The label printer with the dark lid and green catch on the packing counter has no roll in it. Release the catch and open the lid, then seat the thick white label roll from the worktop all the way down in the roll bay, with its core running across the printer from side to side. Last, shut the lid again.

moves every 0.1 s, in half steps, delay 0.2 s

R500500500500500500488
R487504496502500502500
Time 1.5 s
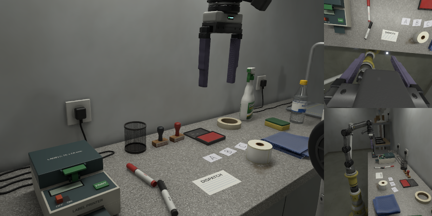C517 R529525384500600500581500558080e550482316

R466512492507500505500
R439524486512500508500
R416532482514500510500
R405536478516500511500
R401536478516500513500
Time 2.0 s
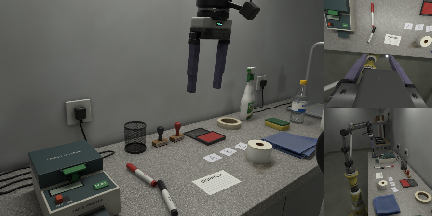C517 R519529381496600506582500558068e550482313

R401538478516500513500
R401538476516500513500
R401536476519500515500
R401536478519500515500
R401538478516500513500
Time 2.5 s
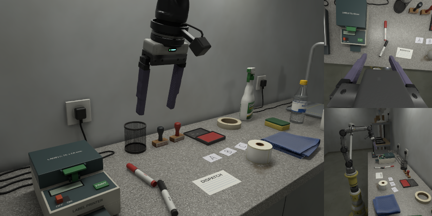C517 R492539375485596522582499558068e552482309

R401538478516500513500
R403542480516500513500
R406548481516500513500
R419558489516500513500
R437572499516500513500
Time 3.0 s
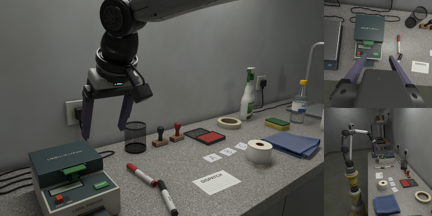C517 R465550370474589538582499557068e546483311

R460568505514498510500
R481548505507498507500
R493526505505500505500
hold
hold
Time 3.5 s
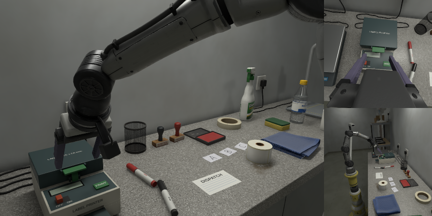C517 R453566369467581547582500558068e536486314

R500498500
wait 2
R496514511
R489528520
R485534521
R487534520
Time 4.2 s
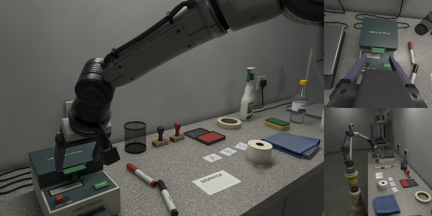C517 R452568371466581548582500558068e535486315

R489528516
R492520512
hold
R498502502
hold
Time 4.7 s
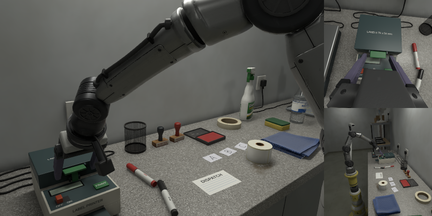C517 R449575375466581548582500558068e529489319

hold
R502500500500500500460
R502500500500500500460
R500500500500500500460
R500500500500500500460
R500500500500500500490
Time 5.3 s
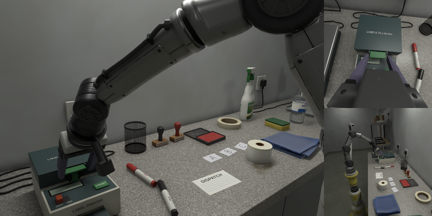C517 R449575375466581548582500558050e528489319

R500500500500500500490
R500500500500500500490
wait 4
R500498502493500495500
R500498502488500490500
R500498502482500487500
R500494502477500484500
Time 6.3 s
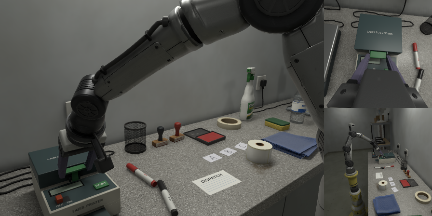C517 R449575375468583545582500558049e528489319

R499484506477502482500
R495472509479502485500
R487448520493500493500
R479428532507502505500
R469422546518502513500
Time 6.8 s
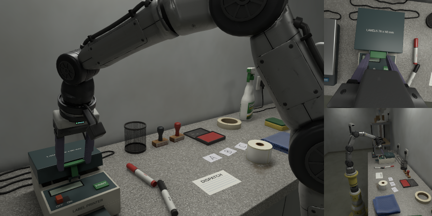C517 R448570376480594527581500558049e522490325

R461426555525500516500
R454436565528500520500
R451446571528500520500
R448460576526500520500
R445472580526500520500
